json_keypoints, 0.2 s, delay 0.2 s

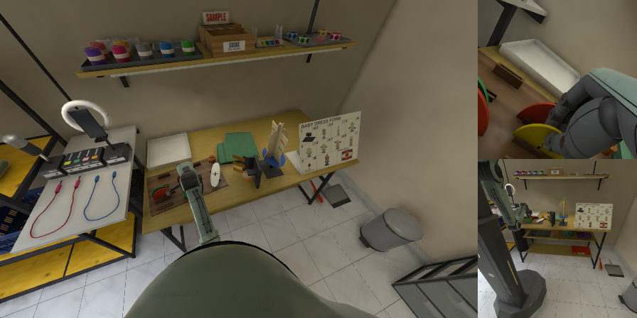R 672 174 872, 25 7 -97, 93 24 26, 1, tips 20 43 149, 30 64 150, 8 64 150, -14 48 80. Base. Head -11 48. Camera 108 -15 1604, 66 -13 -74, -19 -98 0
{"arm": {"points": [641.5, 165.6, 987.6, 661.7, 171.3, 869.0, 681.8, 176.5, 874.6], "thumb": [19.6, 43.5, 148.5], "index": [30.4, 63.8, 149.8], "middle": [8.0, 64.3, 149.6], "ring": [-13.5, 48.4, 79.6]}, "base": [0.0, 0.0, 0.000], "head": [-0.191, 0.835]}

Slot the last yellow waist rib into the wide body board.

{"arm": {"points": [666.9, 172.7, 1009.5, 664.7, 172.2, 889.1, 684.0, 177.2, 890.4], "thumb": [23.6, 76.9, 134.1], "index": [27.3, 49.6, 143.5], "middle": [6.7, 51.1, 142.1], "ring": [-13.5, 48.4, 73.6]}}
